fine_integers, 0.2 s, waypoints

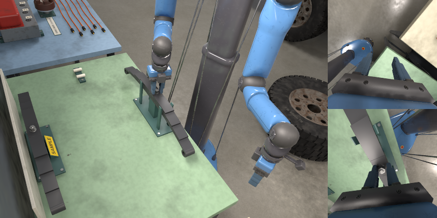R 240 -109 999, 0 0 -100, -79 61 0, 25. L 350 411 992, 0 1 -100, 100 0 0, 58. Base. Camera 977 365 1775, -61 -35 -71, -59 80 10
23980,-10937,99901,-13858,28193,-65,2546,34993,41095,99240,-22146,-22182,-27,5793,0,0,0

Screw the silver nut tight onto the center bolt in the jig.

23983,-10936,99895,-24346,19849,-51,2546,34903,41052,99207,-22178,-22210,62,5793,-1,-17,7
